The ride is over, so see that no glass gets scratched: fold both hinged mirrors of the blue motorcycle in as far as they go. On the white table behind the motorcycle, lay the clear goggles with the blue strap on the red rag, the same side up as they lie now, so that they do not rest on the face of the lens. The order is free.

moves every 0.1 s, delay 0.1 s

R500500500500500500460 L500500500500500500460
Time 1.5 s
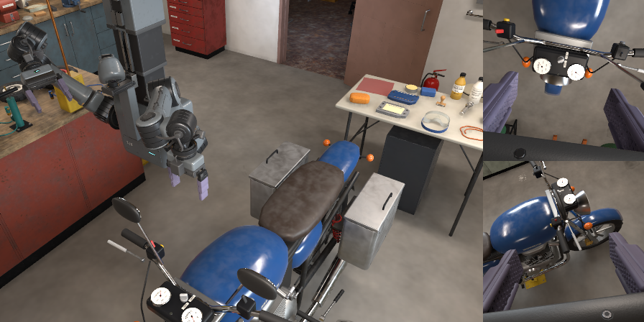C538 R344669545553565446428502431094e287673639 L459699472500600500582500443094e434659544

R502502497500500500460 L501500496500502499460
R504505492500500500460 L504500491501505496460
R506508488 L507501485501509494500
R507509486 L508501479501512492460
R508510483499500500460 L510501475501514491460
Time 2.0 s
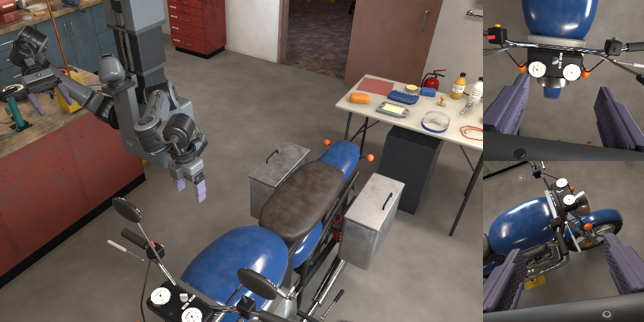C538 R346672541553566446428502431077e287674637 L461699467506600501576496435064e433661541

R509512479499500500460 L511501474501515490460
R511514478500500500460 L511501474501515490460
R511514477500500500460 L510500474501515490464
R511515477 L510500474502515490500
R511515477 L511501474502515491500
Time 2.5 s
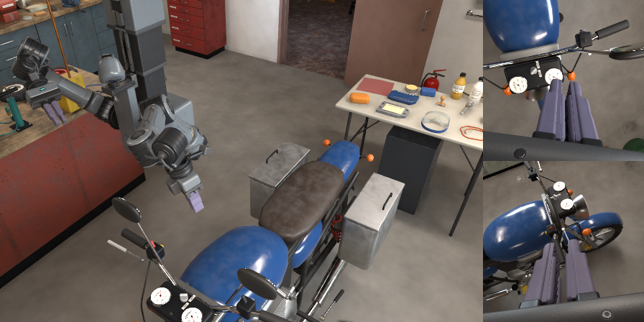C538 R352679529553566446428501431005e289675628 L467700453525597500553486416000e430668530

R511515477 L511501474501514491500
R511516477499500500500 L510500473501514490500
R511516477 L510500473501515490500
R511516477 L510500473501515491500
R511516477 L510500473501515491500
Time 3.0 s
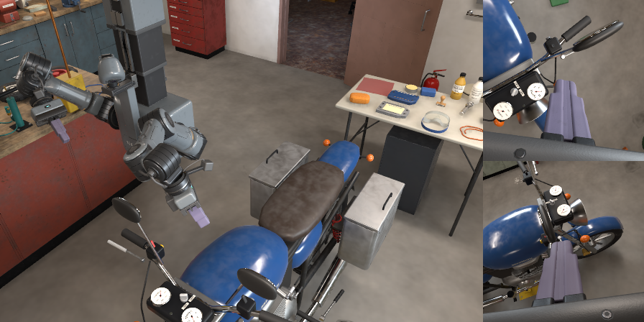C538 R358687517553565446428501431000e292677618 L473700438541591494525483405000e430676521

R510516478 L510501473501515490500
R511517478499501500500 L509500473501515490500
R511517478 L510500473501515490500
R511517478 L510500473501515490500
R510517478 L509500473501514491500
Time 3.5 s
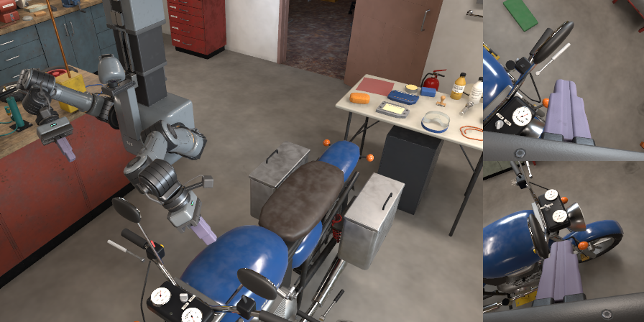C538 R365697504553565445427500431000e296680608 L478700423555582483493484401000e432683514

R510518479 L509501473501514491500
R510517479 L508503474501515490500
R510516480 L507507478501515490500
R509516480 L506513483502515491500
R508514483499500500500 L504516487502515491500
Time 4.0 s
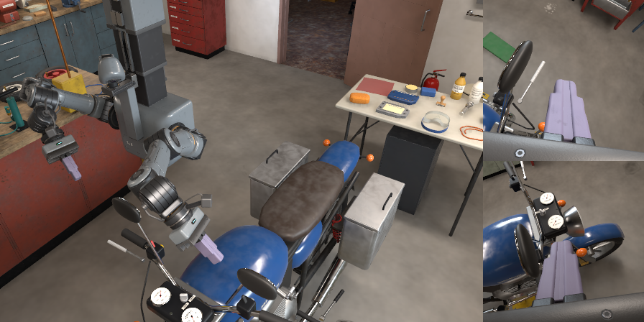C538 R370705494552565445427500431000e301684598 L483702411562573471467490406000e435688510

R507512486 L502519490501514491500
R505509489 L501518494501512492500
R505507491 L500514496500508494500
R503505494 L500508497500505497500e494495506
hold
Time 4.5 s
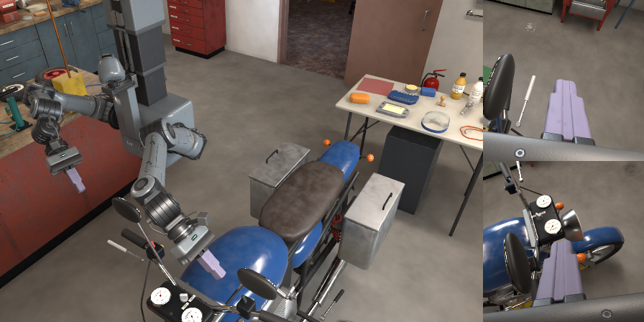C538 R374712486553565444427500431000e306687593 L484712405564564458445500417000e431682516

hold
hold
R505510501 L508508501500500501500
R510522501 L516517501501500502500
R514532502 L523525502502499502500
R517538502 L526528502502500502500
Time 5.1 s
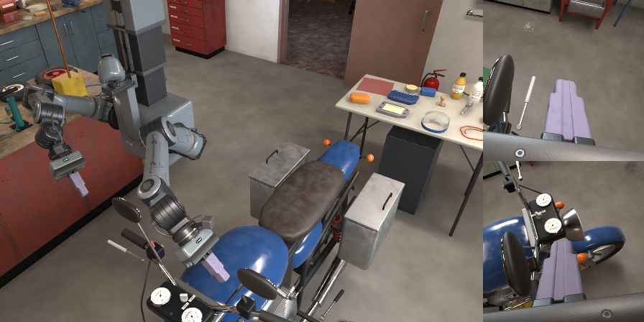C538 R376717486552565444427500431000e305689591 L488715406563565457444500417000e432681516

R519541502 L528532502502500503500e513502496
R520541503 L529531502501500503500
R518538504 L527529503501500502500
R516533506 L525526505501500502500e510504496
R515522511 L521521508
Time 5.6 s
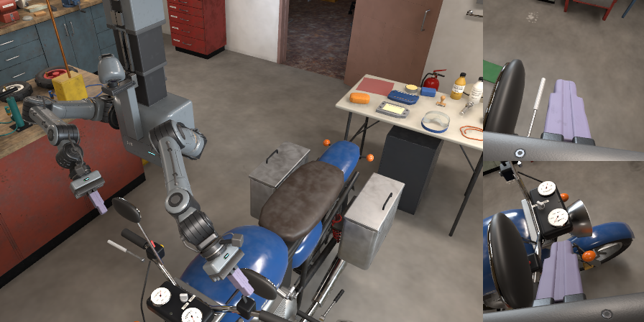C538 R386738488552565444427500431000e303698586 L503732407560569460444500417000e440682514

R514513517e496501502 L518516512501499501500
R514507522500498499500e495498505 L516510516
R514503524500496499500e494499505 L517506518500498500500
R517502527500494500500 L518502522500496500500
R520501529500492500500 L521503528501495500500
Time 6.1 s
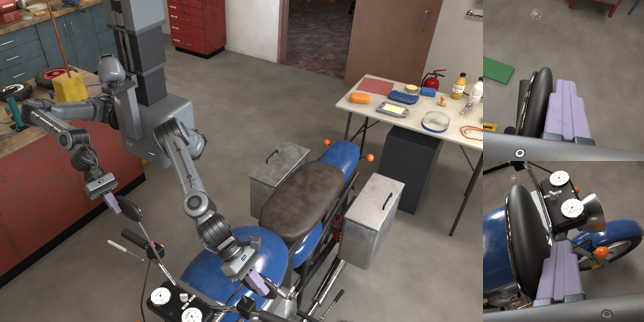C538 R393745496554564445428500430000e301700587 L512739413559571461445500417000e442680515

R525501530500491500500 L520503531501494500500
R528500529500490500500 L519502534501494500500
R532500527501490500500 L515502536500494500500
R535500523501490500500 L513502538500493500500e499484517
R537501518500490500500 L508502538501494500500
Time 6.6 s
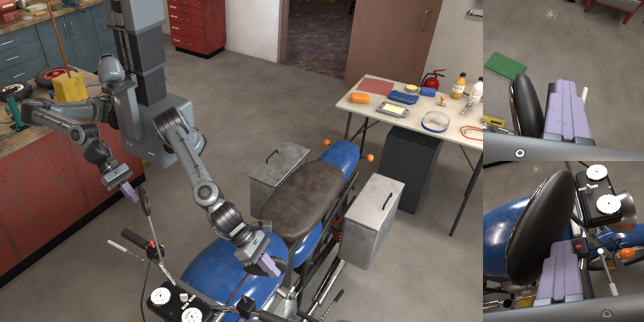C538 R407745511562564455441500419000e301700586 L521739429563571467454499411000e442673521

R537500514500490500500 L505502537501494500500
R535500510500491500500 L501502534501495500500
R531500505500492500500 L498502530501495500500
R528500502500493500500 L496502527500496500500
R525500500500494500500 L494502524500497500500
